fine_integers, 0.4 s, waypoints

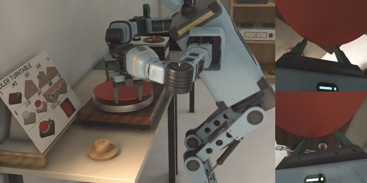R 471 88 139, -3 6 -100, 95 31 -1, 91. L 383 347 143, 2 -8 -100, -94 -33 1, 91. Base. Camera 101 1946 856, 14 -91 -39, -99 -13 -5
47122,8846,13927,-18067,-24921,-522,9079,38276,34713,14314,25190,-17851,915,9057,0,0,0

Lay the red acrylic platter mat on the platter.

47221,9218,13224,-18193,-24650,-741,9026,38454,34115,13423,24906,-18033,1093,8995,0,16,-1
